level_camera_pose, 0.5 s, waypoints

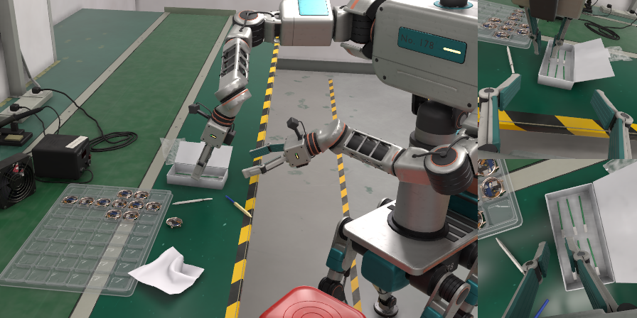R -97 782 1493, -36 93 9, 21 -1 98, 28. L 52 759 1503, -89 42 17, 18 -1 98, 112. Camera 1586, 1 44 90, 100 -2 0
R476695623464593509521499598028 L513690626411542517518499598112

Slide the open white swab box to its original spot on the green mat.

R474701623464593507519500598028 L515686625411542517518499598112
